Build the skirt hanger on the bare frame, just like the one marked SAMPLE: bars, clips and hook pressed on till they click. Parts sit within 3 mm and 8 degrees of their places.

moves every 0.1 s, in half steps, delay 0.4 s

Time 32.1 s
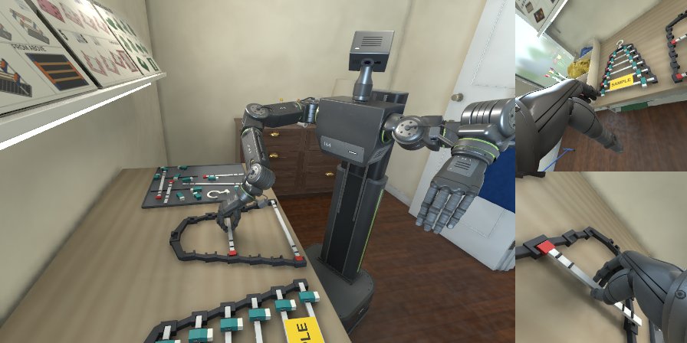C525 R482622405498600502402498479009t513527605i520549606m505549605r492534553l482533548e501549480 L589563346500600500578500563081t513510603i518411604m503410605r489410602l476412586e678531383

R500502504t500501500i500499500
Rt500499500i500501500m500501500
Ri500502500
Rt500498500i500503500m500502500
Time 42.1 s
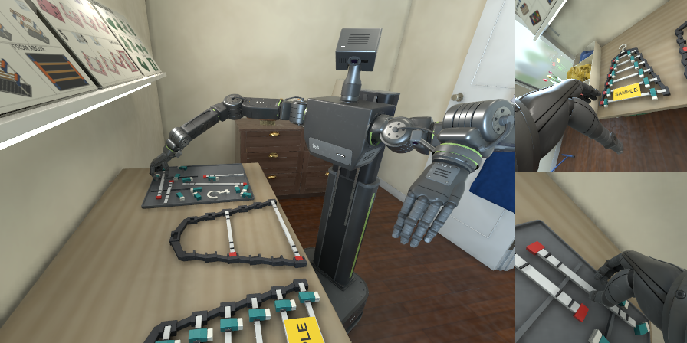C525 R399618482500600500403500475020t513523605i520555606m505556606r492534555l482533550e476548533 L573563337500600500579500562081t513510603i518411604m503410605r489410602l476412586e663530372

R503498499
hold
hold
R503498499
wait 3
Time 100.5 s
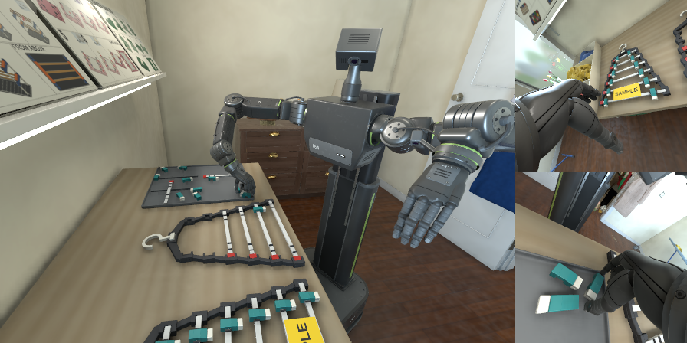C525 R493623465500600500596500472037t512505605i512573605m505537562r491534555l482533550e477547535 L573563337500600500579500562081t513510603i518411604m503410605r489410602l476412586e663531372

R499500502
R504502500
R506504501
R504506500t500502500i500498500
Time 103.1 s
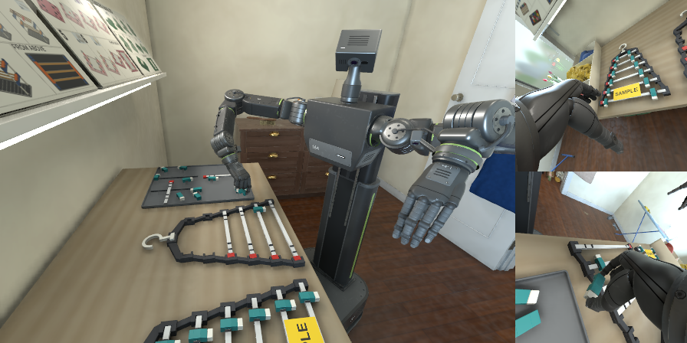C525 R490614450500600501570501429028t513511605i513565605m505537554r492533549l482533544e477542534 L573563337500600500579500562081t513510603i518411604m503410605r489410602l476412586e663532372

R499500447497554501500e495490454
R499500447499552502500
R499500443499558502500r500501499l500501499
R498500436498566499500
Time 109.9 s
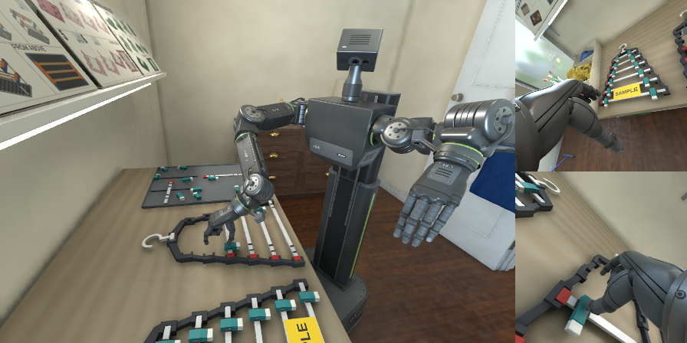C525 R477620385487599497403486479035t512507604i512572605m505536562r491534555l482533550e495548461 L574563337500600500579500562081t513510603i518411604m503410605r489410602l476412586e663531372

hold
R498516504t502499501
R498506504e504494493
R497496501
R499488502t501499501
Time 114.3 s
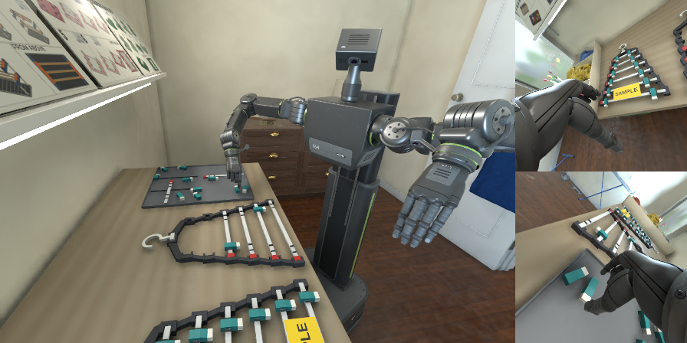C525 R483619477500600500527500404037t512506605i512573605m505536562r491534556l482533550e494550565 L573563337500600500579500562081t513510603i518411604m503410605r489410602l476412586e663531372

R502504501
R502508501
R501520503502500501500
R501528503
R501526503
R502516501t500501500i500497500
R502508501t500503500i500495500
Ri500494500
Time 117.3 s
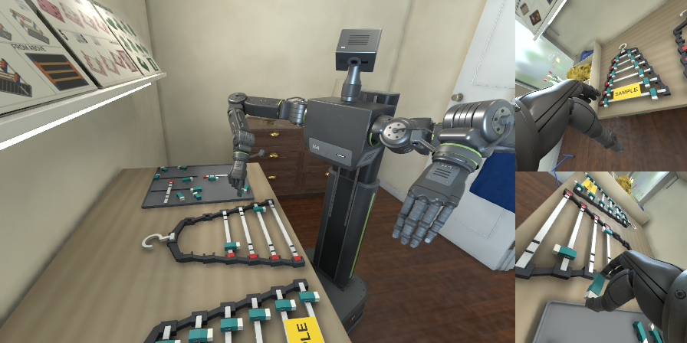C525 R489614449501600502476502403028t513510605i513564605m505537554r492535549l482534544e479547541 L573563337500600500579500562081t513510603i518411604m503410605r489410602l476412586e663531372

R535500356499576502500e563448282
R533500361499574502500e591442295
R527502376501568503500e603454326
R523502397498558504500e600482363
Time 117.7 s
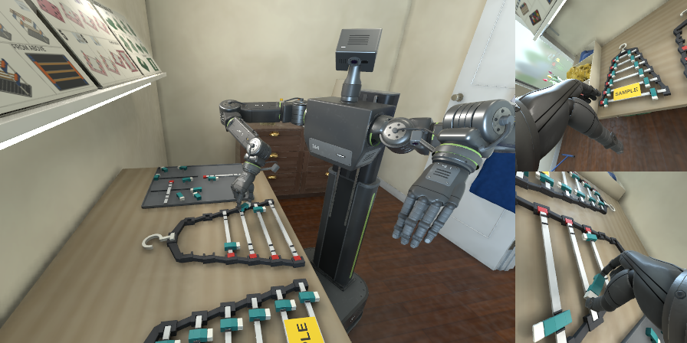C525 R495614423501600501436502423028t513510605i513564605m505538552r492535547l482534543e474550506 L573563337500600500578500562081t513510603i518411604m503410605r489410602l476412586e663531372

R517512425499542502500e575514410
R511522454497528501500
R506526480
R501518494
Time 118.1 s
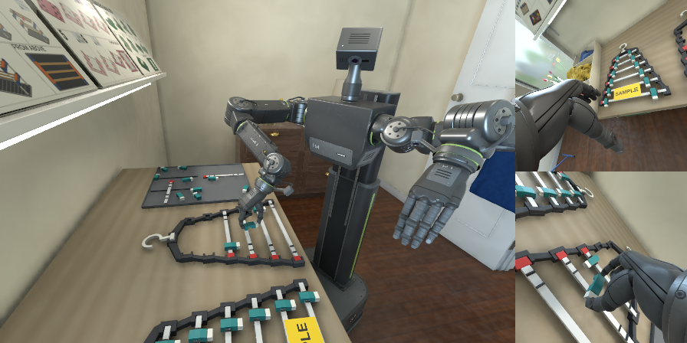C525 R500614398501600500409501459028t513510605i513564605m505538552r492535547l482534543e487542470 L574563336500600500578500562081t513510603i518411604m503410605r489410602l476412586e663530372

R500508500500502500500
R501504503
hold
hold
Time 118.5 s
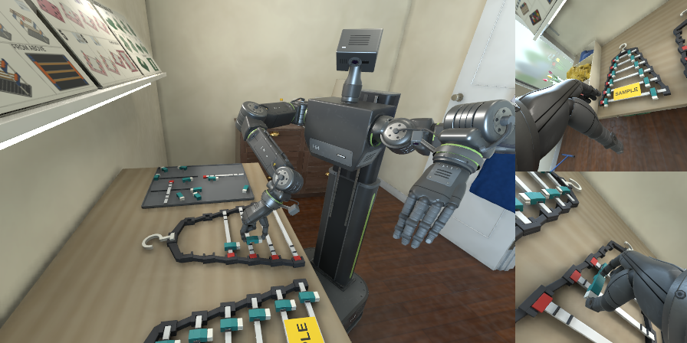C525 R503618387501600499402501478028t513510605i513564605m505538552r492535547l482534543e498545458 L573563337500600500579500562081t513510603i518411604m503410605r489410602l476412586e663531372

hold
hold
hold
hold
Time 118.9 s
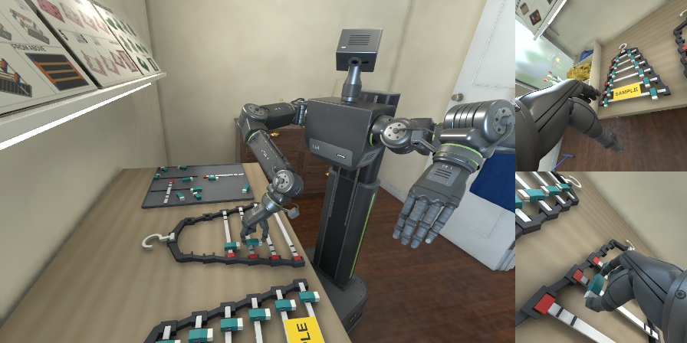C525 R503619387501600500402501479028t513510605i513564605m505538552r492535547l482534543e498546457 L573563337500600500579500562081t513510603i518411604m503410605r489410602l476412586e663531372

R500498504
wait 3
R499504502501500503500
R497510501502500505500
R497514501
R499514502
R498512504
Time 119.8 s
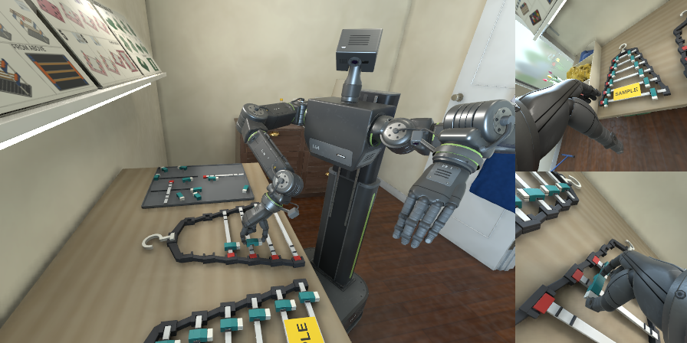C525 R503619387501600500402501479028t513510605i513564605m505538552r492535547l482534543e498546458 L573563337500600500579500562081t513510603i518411604m503410605r489410602l476412586e663531372

R500510504t500512499i501488498r500501500
R500506504t500504500i500496500
Rt500499500i500501500r500499500
Rt500499500i500501500r500499500
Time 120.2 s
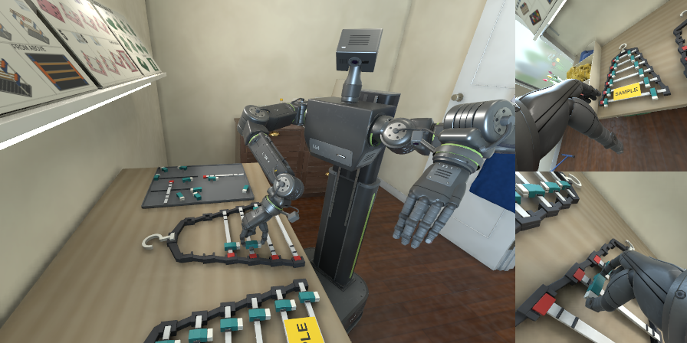C525 R502621387498600501402499479028t513510605i513564605m505538552r492535547l482534543e499547457 L573563337500600500579500562081t513510603i518411604m503410605r489410602l476412586e663531372

Rt500498500i500502500
Rt500498500i500502500
Rt500495500i500506500m500500502r500500501l500500501
Rt500497500m500499505l501498502
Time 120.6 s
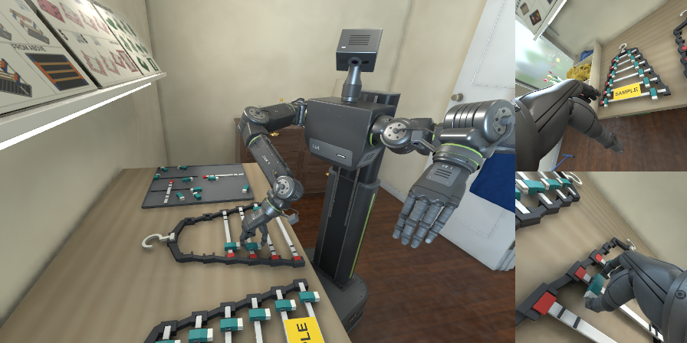C525 R502623387498600500402498479030t513509605i512565606m505538552r492536547l482534543e499548457 L573563337500600500579500562081t513510603i518411604m503410605r489410602l476412586e663531372

Rt500499500m500498506r500499505l500499504
Rt500502500m500499506r500499504
Rm500500505l500500502
Rr500500502l500500501
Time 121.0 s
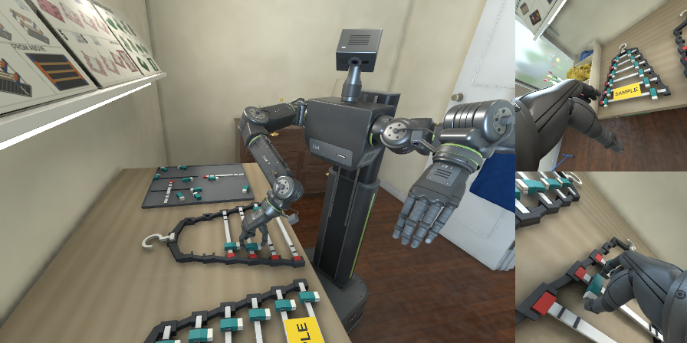C525 R502623387498600500402498479034t513506605i512568606m505538553r492535548l482534543e499548457 L573563337500600500579500562081t513510603i518411604m503410605r489410602l476412586e663531372

Rl500500501
Rm500500501r500500502l500500502
Rr500500502
Rl501500502
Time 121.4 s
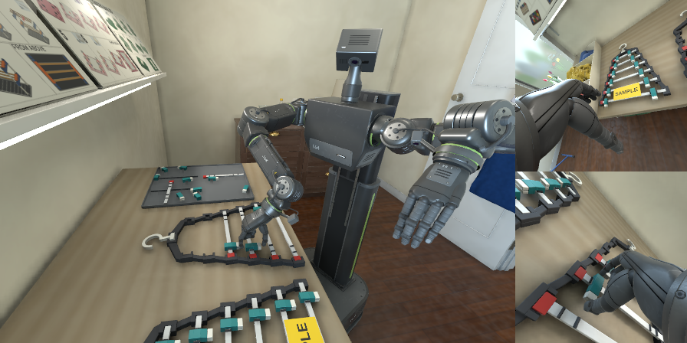C525 R502623387498600500402498479036t513506605i512572606m505536560r492534552l482533547e499548457 L573563337500600500579500562081t513510603i518411604m503410605r489410602l476412586e663531372

hold
Rr500500501
hold
R501492503
R501484503499500502500
R499478502500500504500e508478493
R496476500498500508500
R486480497497500510500
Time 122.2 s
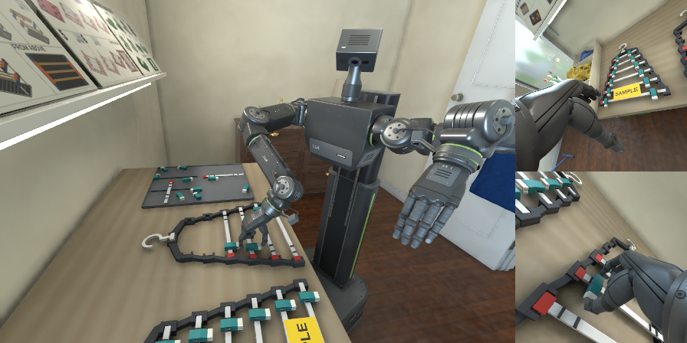C525 R502623387498600500402498479035t513506605i512572606m505536562r492534555l482533550e499548457 L573563337500600500579500562081t513510603i518411604m503410605r489410602l476412586e663531372

R475486496497500510500
R463492494496500512500
R458496494496500512500e497512501
R464500495497500510500e497516501
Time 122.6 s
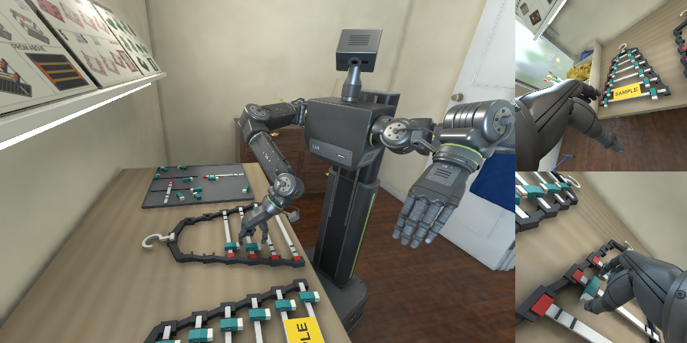C525 R502620387496600500402496479035t513506605i512572606m505536562r492534556l482533550e500545456 L573563337500600500579500562081t513510603i518411604m503410605r489410602l476412586e663531372

R477502497e496518503
R487508500498500504500e498518499
R495516502e500524500
R499520502
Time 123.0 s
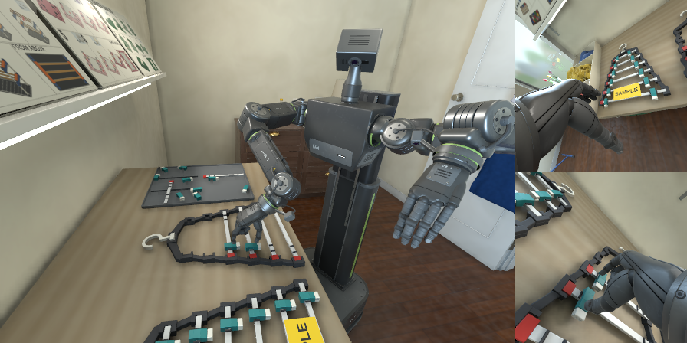C525 R496618385489599498403489479035t513506605i512572606m505536562r492534556l482533550e499545456 L573563337500600500579500562081t513510603i518411604m503410605r489410602l476412586e663531372

R501526503
R500528504
R498528504
Rt500499500
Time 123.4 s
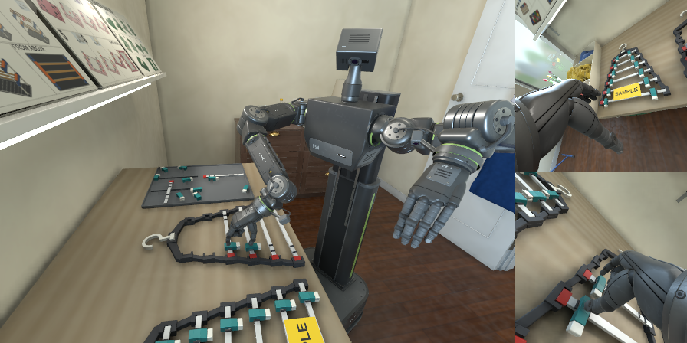C525 R493619385487599497403487479036t513506605i512572606m505536562r492534556l482533550e499548457 L574563337500600500579500562081t513510603i518411604m503410605r489410602l476412586e663531372

hold
hold
hold
R498516504
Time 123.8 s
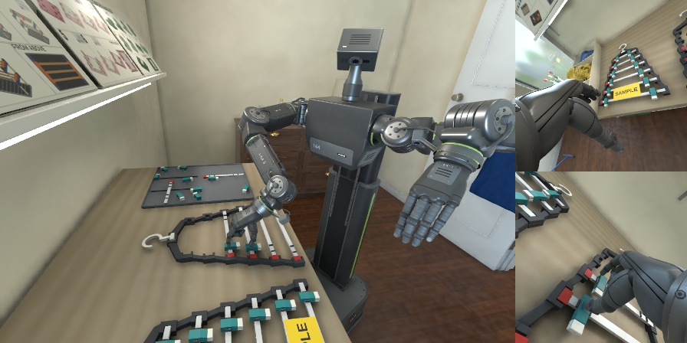C525 R493620385488599497403488480035t513507604i512572606m505536562r492534556l482533550e499549457 L574563337500600500579500562081t513510603i518411604m503410605r489410602l476412586e663531372

R498506504
R499496502t500499501
R501490503e506486492
R503488504e508484493
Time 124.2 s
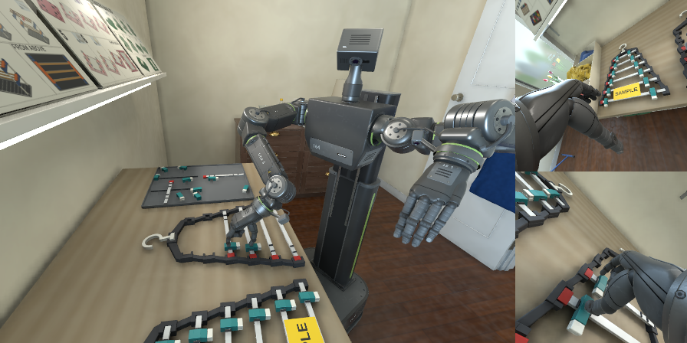C525 R493620385489599497403489480035t513507604i512572606m505536562r492534556l482533550e498549457 L574563337500600500579500562081t513510603i518411604m503410605r489410602l476412586e663531372

hold
Rt500501500
hold
hold
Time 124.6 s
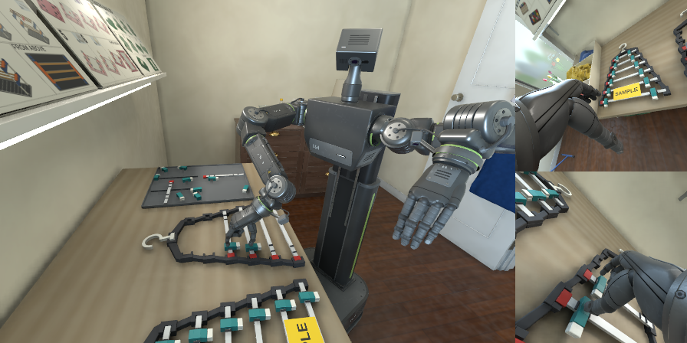C525 R492619384488599498403487480037t513505605i512572606m505536562r492534556l482533550e498548457 L573563336500600500579500562081t513510603i518411604m503410605r489410602l476412586e663531372

R496494507
R494484515
R488464535e478460525
R479442557501498498500e473420538
R466422586502496496500e467382562
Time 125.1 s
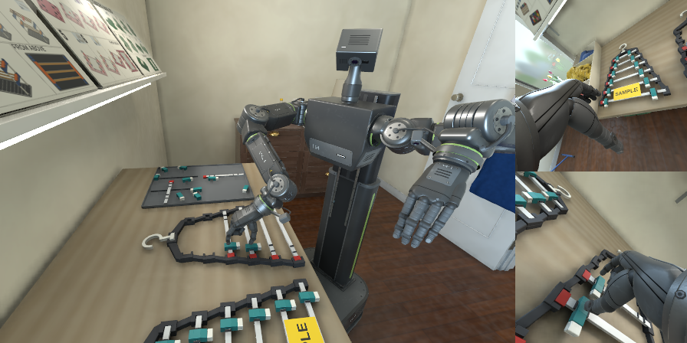C525 R493618385487599497403486480036t513506605i512572606m505536562r492534556l482533550e499547457 L573563337500600500579500562081t513510603i518411604m503410605r489410602l476412586e663531372

R455412610503494495500e455382594
R448406629501494494500e458380618
R445404638501494494500e464390637
R444404640503494495500e471406652
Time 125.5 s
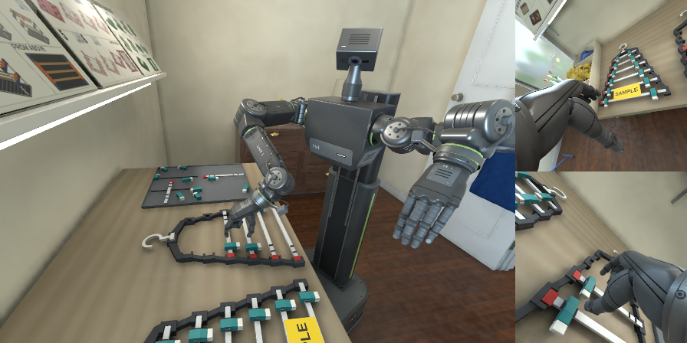C525 R491613389487599497403486479036t513506605i512572606m505536562r492534556l482533550e495540461 L573563337500600500579500562081t513510603i518411604m503410605r489410602l476412586e663530372

R446404641503494495500e477430667
R447406639503494495500e486452676
R446412641503494495500e493478684
R444430640503494495500e499508682
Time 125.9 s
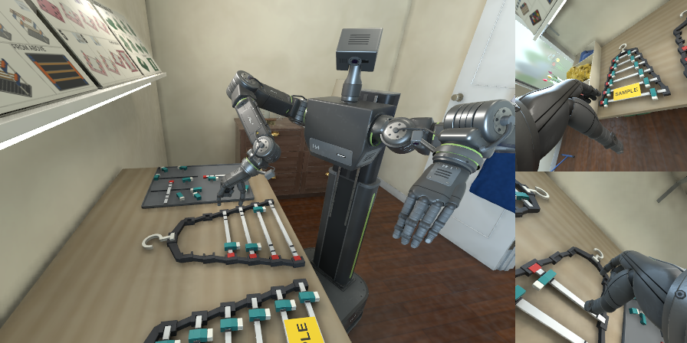C525 R482597410489599496404489475036t513506605i512572606m505536562r492534556l482533550e488518480 L573563337500600500579500562081t513510603i518411604m503410605r489410602l476412586e663531372

R444452640503494495500
R444474640503494495500
R444488640505492496500
R445496638505492496500e528604653
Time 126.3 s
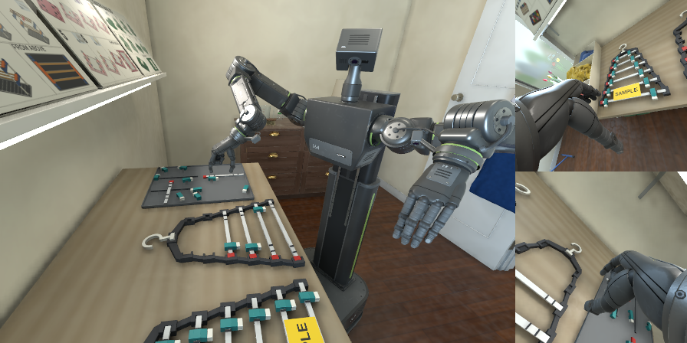C525 R472581434492600497405492471036t513506605i512572606m505536562r492534556l482533550e485508511 L573563337500600500579500562081t513510603i518411604m503410605r489410602l476412586e663531372

R445500638503492495500e536628637
R447502635503494495500e543636615
R450502629503494495500
R457502611504496497500
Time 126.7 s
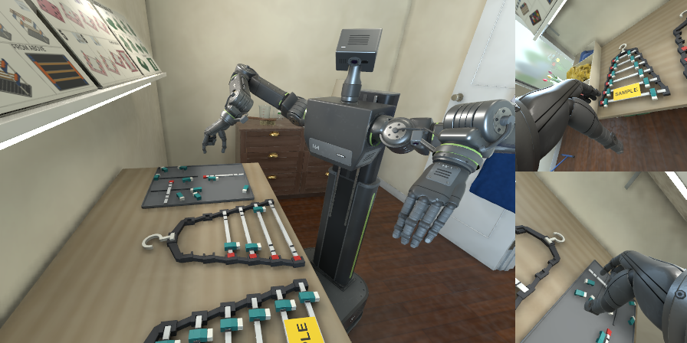C525 R462574458495600498406495467036t513506605i512572606m505536562r492534556l482533550e487517543 L573563337500600500579500562081t513510603i518411604m503410605r489410602l476412586e663531372

R466500586
R479500557503498499500
R488500532
hold
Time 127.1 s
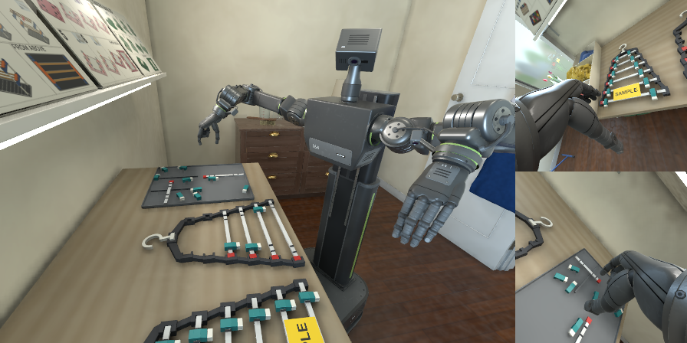C525 R453574482499600498407498463036t513506605i512572606m505536562r492534556l482533550e494540565 L573563337500600500579500562081t513510603i518411604m503410605r489410602l476412586e663531372

hold
hold
hold
hold
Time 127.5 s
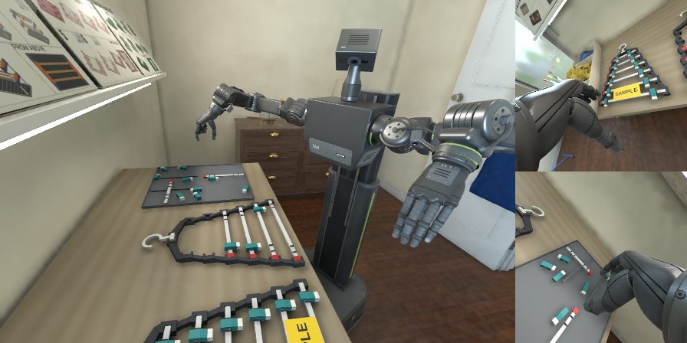C525 R448574494500600499408500461036t513506605i512572606m505536562r492534556l482533550e500548571 L573563337500600500579500562081t513510603i518411604m503410605r489410602l476412586e663531372

hold
R504498500
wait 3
B500499499
B500493492
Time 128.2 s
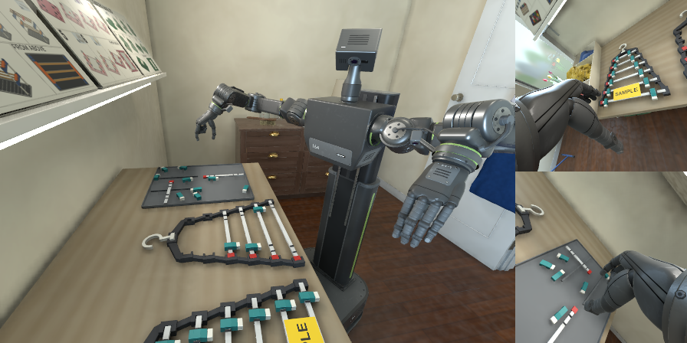C525 R448574494500600500408500461036t513506605i512572606m505536562r492534556l482533550e500549571 L573563337500600500579500562081t513510603i518411604m503410605r489410602l476412586e663531372

R501500503 B500482478
B500470463
B500459450
B499450439
B498444432
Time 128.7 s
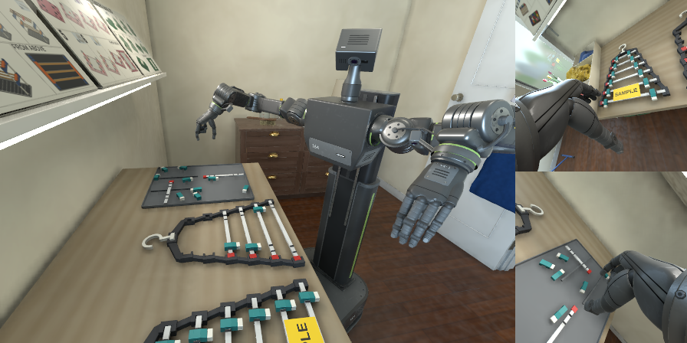C525 R448574495500600500407500462036t513506605i512572606m505536562r492534556l482533550e500548573 L572563337500600500579500561081t513510603i518411604m503410605r489410602l476412586e661531372

B498442429
B498443430
B498447434
B499453442
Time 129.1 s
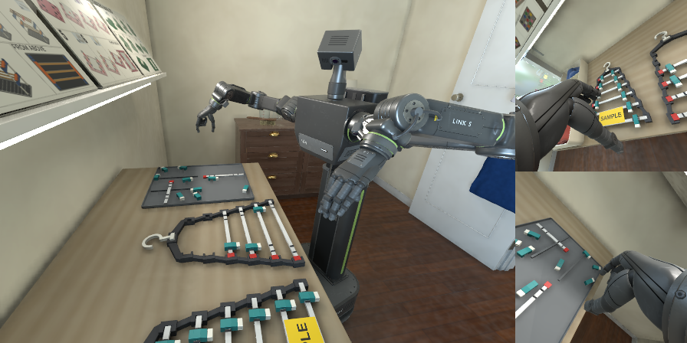C525 R441575530500600500403500476036t513506605i512572606m505536562r492534556l482533550e504549599 L541563356500600500587500549081t513510603i518411604m503410605r489410602l476412586e635531378

B500462453
B500473466
B500486482
hold
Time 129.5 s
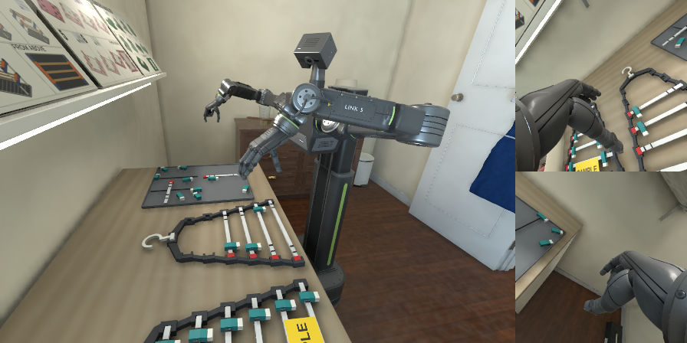C525 R441575583500600499400500496036t513506605i512572606m505536562r492534556l482533550e517549637 L502562392500600500595500530081t513510603i518411604m503410605r489410602l476412586e599531393

hold
hold
hold
hold
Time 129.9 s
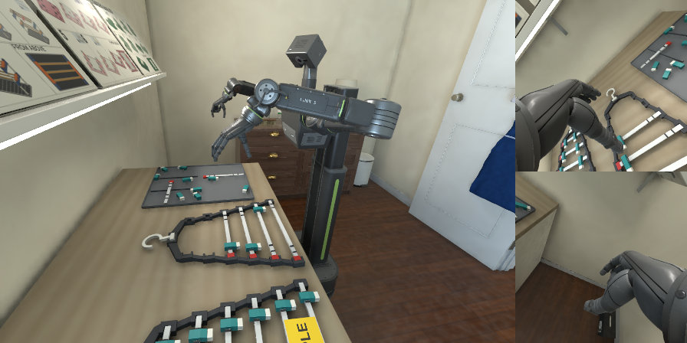C525 R445575610500600499400500507036t513506605i512572606m505536562r492534556l482533550e526548654 L485562414500600500598500520081t513510603i518411604m503410605r489410602l476412586e581531403

hold
hold
hold
hold
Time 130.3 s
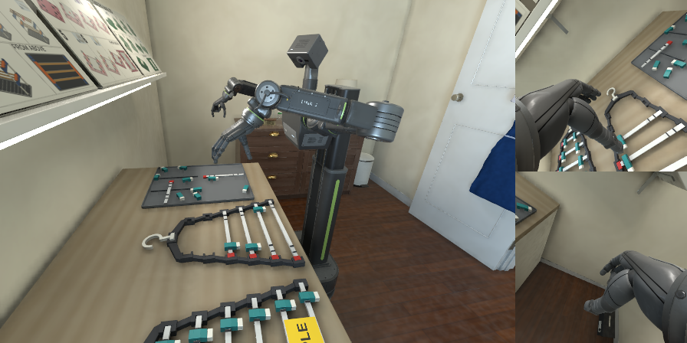C525 R445574608500600500400500507036t513506605i512572606m505536562r492534556l482533550e526549654 L486563411500600500598500520081t513510603i518411604m503410605r489410602l476412586e581531403

Lr500501500
Li501500500m501500500r500517501l501507503
Li502500500r501544490l503531505
Lm502500500r502554464l506551489
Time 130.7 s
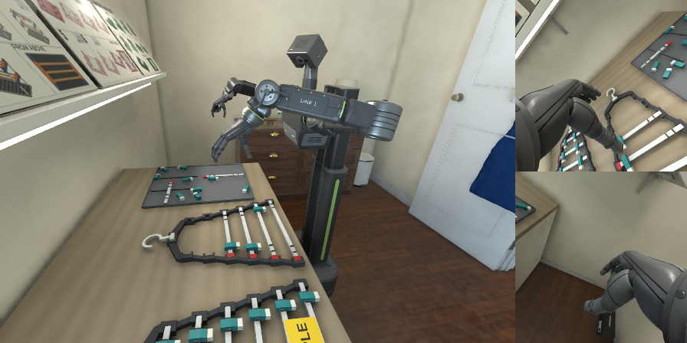C525 R445574609500600500400500507036t513506605i512572606m505536562r492534556l482533550e526549654 L485563412500600500598500520081t513510603i518411604m503410605r489410602l476412586e581531403

Lr502539456l505547465
Ll504525460
Ll501505474
Ll500500493
